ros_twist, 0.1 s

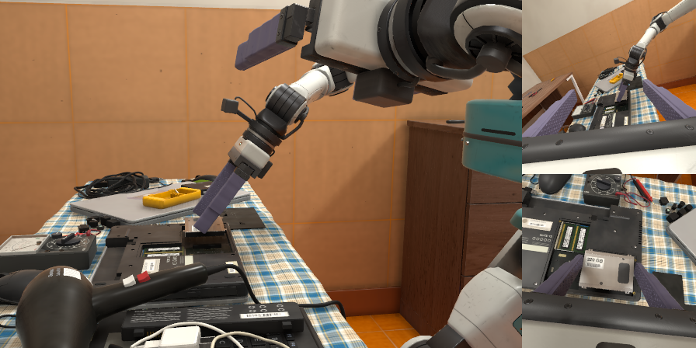R 576 -214 61, 61 0 -80, 0 -100 0, 99. L 478 174 310, 22 -97 -12, -95 -19 -23, 128. Camera 607 681 293, -15 -97 -17, -99 16 0

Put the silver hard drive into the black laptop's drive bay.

right_twist: {linear: {x: 0.003, y: -0.004, z: -0.032}, angular: {x: 0.00, y: 0.00, z: 0.00}}
right_gripper: {position: 0.093}
left_twist: {linear: {x: 0.000, y: 0.000, z: 0.000}, angular: {x: 0.00, y: 0.00, z: 0.00}}
left_gripper: {position: 0.128}
